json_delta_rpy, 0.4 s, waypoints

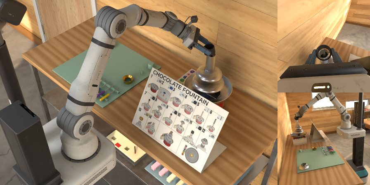R 727 -126 343, 44 -71 -54, -85 -53 0, 49. Base. Camera -453 -906 1384, 50 53 -68, 71 -71 -3

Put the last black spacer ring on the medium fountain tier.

{"arm": {"position": {"x": 2.4, "y": -2.2, "z": -8.1}, "grip": 0.36}}
